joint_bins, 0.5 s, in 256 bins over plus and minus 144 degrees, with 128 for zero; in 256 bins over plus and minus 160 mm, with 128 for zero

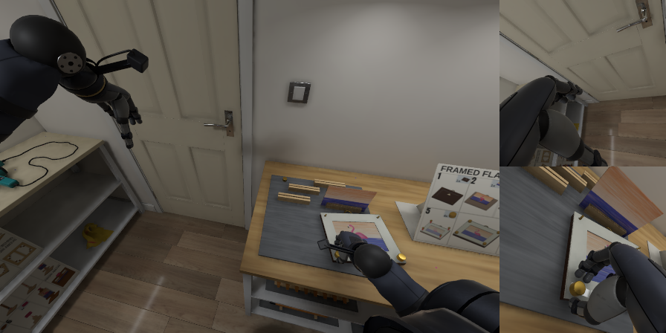R joints -38 33 11 133 3 -72 55, 309 -392 47, -1 0 -100, 80 -60 -1, 30, tips 15 25 124, 24 69 125, 6 69 125, -10 41 61, -22 40 55. L joints 92 32 -62 93 61 -97 51, 609 142 441, 0 0 -100, -100 0 0, 96, tips 15 12 123, 21 -106 124, 4 -106 125, -13 -107 122, -28 -104 102. Torso joints 767. Base. Camera 130 -24 686, 72 -21 -66, -28 -96 0

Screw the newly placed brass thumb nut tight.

107 153 138 120 162 164 93 81 128 128 128 128 128 128 128 128 128 128 128 130 128 128 129 128 128 128 128 128 128 128 255 128 128 128 128 128 128 128 128 128 128 128 128 128 128 128 128 128 128 128
